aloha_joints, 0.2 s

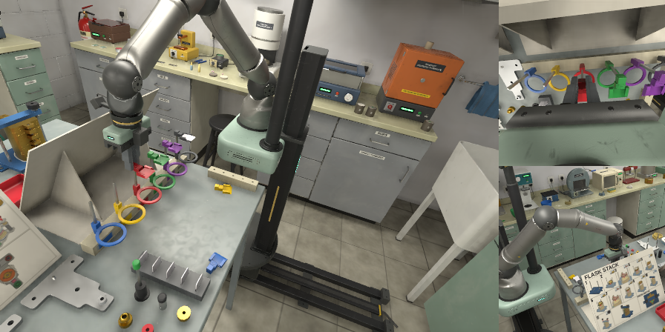R joints -48 39 35 90 -27 59 91, 225 537 154, 3 1 -100, 0 -100 -1, 13. Torso joints 567. Base. Camera -189 986 591, 18 -79 -58, -94 -32 14
[-0.831, 0.685, 0.618, 1.569, -0.479, 1.026, 1.595, 0.12, 0.567, 0.000, 0.000, 0.000]

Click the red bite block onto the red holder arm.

[-0.830, 0.686, 0.618, 1.569, -0.479, 1.026, 1.595, 0.00, 0.568, 0.000, 0.000, 0.000]
